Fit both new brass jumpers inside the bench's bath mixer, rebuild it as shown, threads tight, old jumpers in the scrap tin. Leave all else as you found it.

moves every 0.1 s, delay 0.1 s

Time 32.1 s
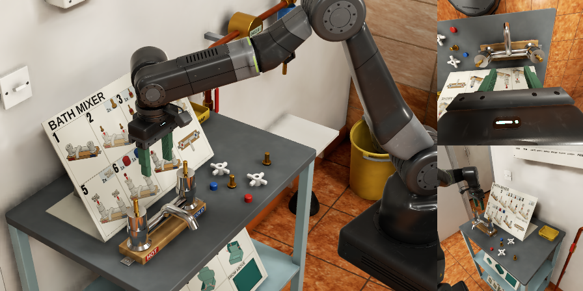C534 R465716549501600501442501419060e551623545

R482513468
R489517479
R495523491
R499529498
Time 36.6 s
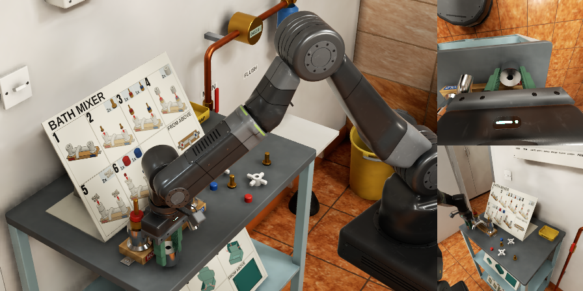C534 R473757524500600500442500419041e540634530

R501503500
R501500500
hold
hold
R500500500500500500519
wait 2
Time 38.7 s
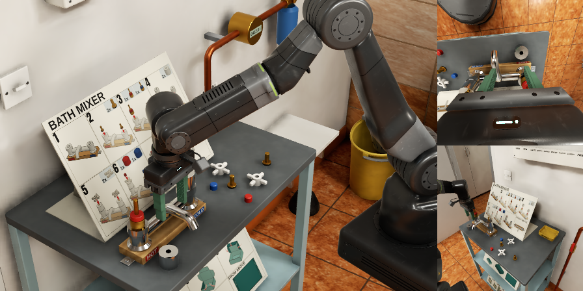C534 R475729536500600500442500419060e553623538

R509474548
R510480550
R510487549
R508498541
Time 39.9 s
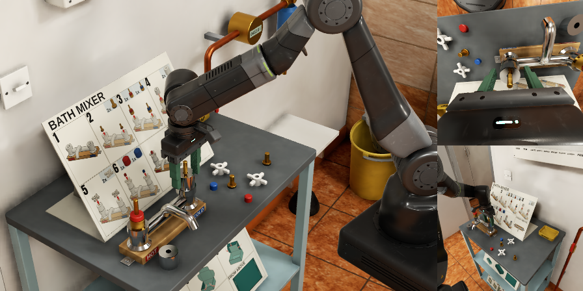C534 R481738568500600500442500419060e552622553

hold
hold
R501499500500500500460
R501499500500500500460
R501499500500500500460
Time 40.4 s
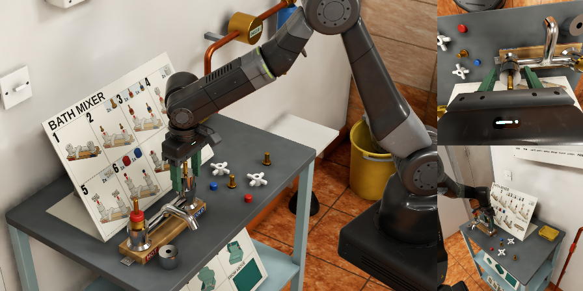C534 R481739568500600500442500419060e551622553

R501499500500500500460
R501499500500500500490
R501499500500500500490
R501499500500500500490
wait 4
R501492501
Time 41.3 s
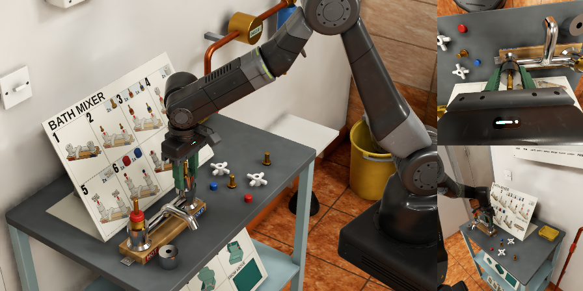C534 R481739568501600500442501419041e551622553

R501484501
R502477500
R502473500
R501470500
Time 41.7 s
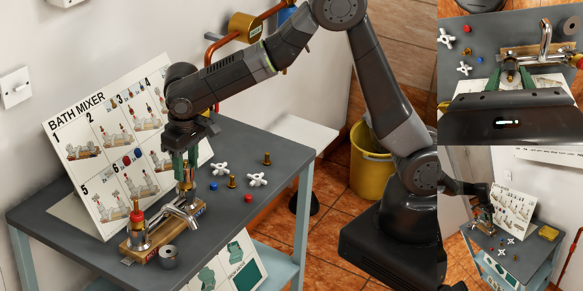C534 R481731568501600500442501419041e554620553

R501470500
R504472501
R509476503
R521490507
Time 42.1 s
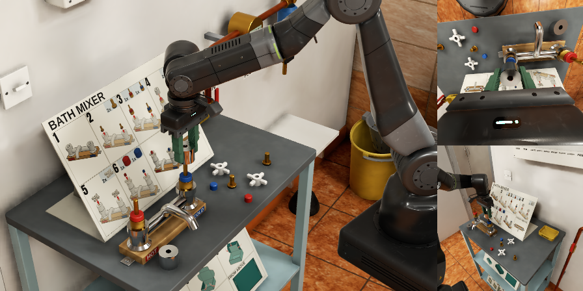C534 R482719569501600500442501419041e561617553

R531507510
R536523512
R535534512
R531543510
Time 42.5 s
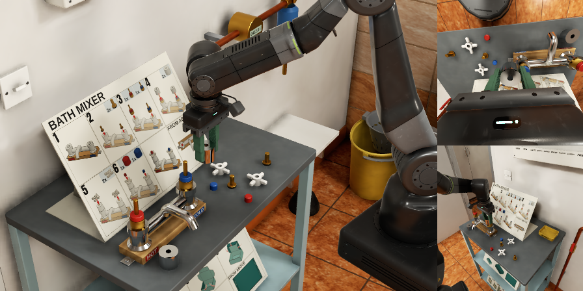C534 R495725573501600500442500419041e568613554

R525547508
R518549506
R512548504
R507540502
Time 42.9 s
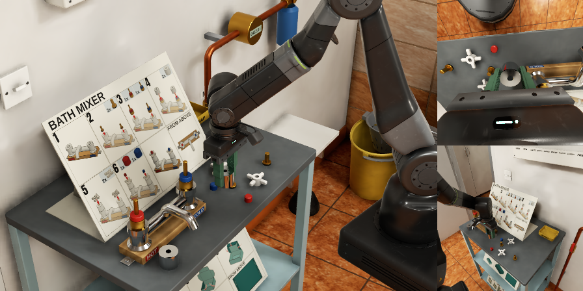C534 R504746576501600500442501419041e562616556

R503529501
R501517500500500501500
R502509500
R502504500
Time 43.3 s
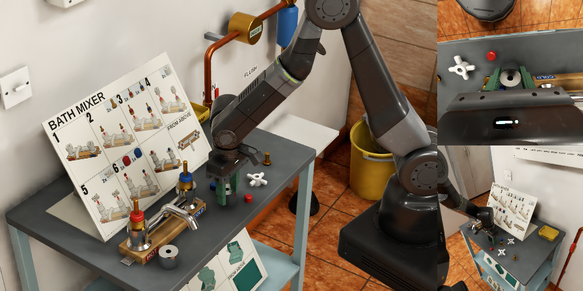C534 R505757576500600500442500419041e553621557

hold
hold
R501499500500500500519
hold
hold
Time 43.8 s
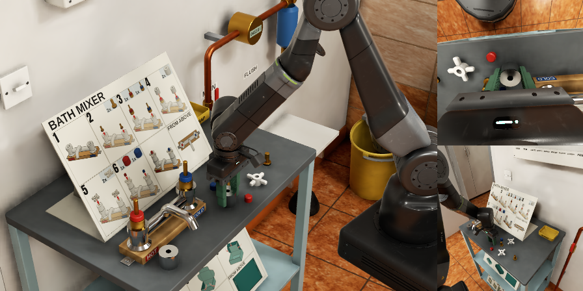C534 R505758576501600500442501419043e552622557

hold
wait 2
R501492500
R501483500
R499469500500502500500
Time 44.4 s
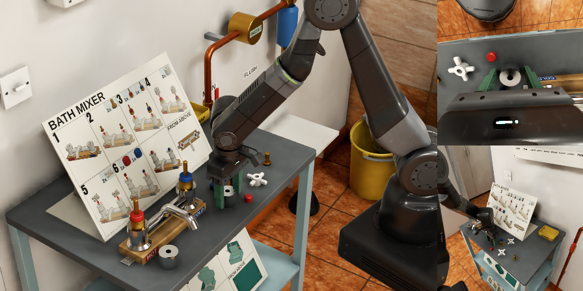C534 R505757576501600500442501419060e553621557

R497458499500506500490
R493456497500512500500
R489460496500517500500
R487466495500519500500
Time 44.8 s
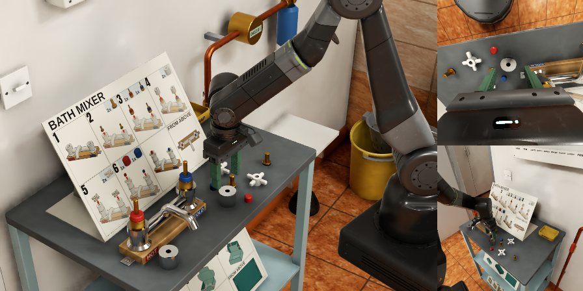C534 R503741576500600500434500425060e564615556

R487470495500519500500
R487473496500519500500
R487476496500519500500
R487478496499519500500
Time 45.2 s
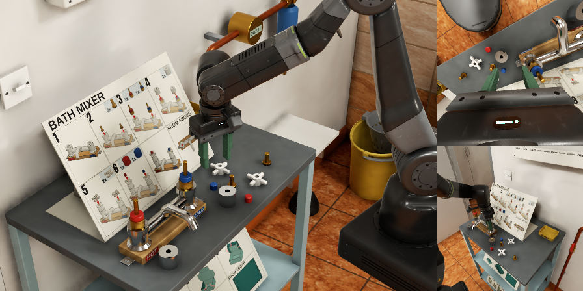C534 R497727574501600500415501447050e569613555

R487479496499519501500
R487481496500520501500
R487484495500520500500
R487487495500519500500
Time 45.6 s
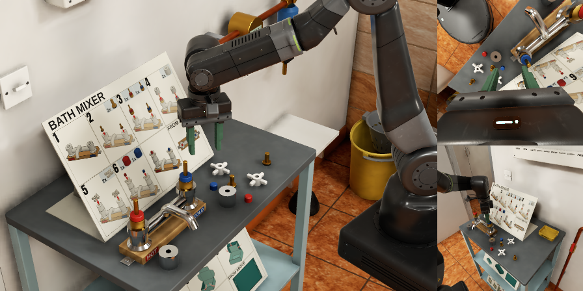C534 R491718572500600500403500474050e569613554

R487489495500519500500
R488494496500519500500
R488501496500519500500
R489514497500516500500
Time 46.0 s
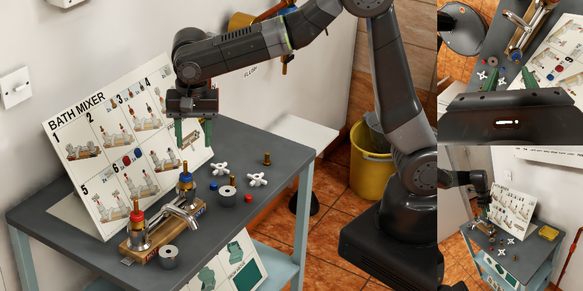C534 R485714570500600500400500504050e566614553

R492526497500512500500
R496534498500507501500
R500537500
R502535501
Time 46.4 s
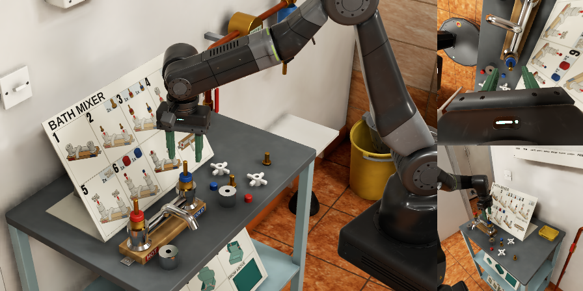C534 R481724568501600500403501523050e559618553

R502532500
R501523500
R501514500
R502506500
